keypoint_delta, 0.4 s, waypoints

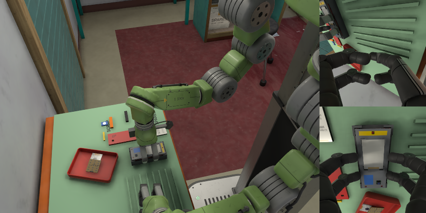R -57 802 532, 1 100 -1, 23 -1 -97, 45, tips 19 -30 131, 18 31 131, -18 31 131, -18 -29 131. L -53 753 318, -30 77 57, -2 59 -81, 0, tips 0 0 147, 18 -11 108, -18 -11 109, -18 11 109. Base. Camera 1664, -1 73 68, 100 2 0

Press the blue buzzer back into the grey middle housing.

R500500500498501509502501492t499495504i500505505m500505505r500493505 L500500500500503496500498504t501500500i500500500m500500500r500500500 B500500500
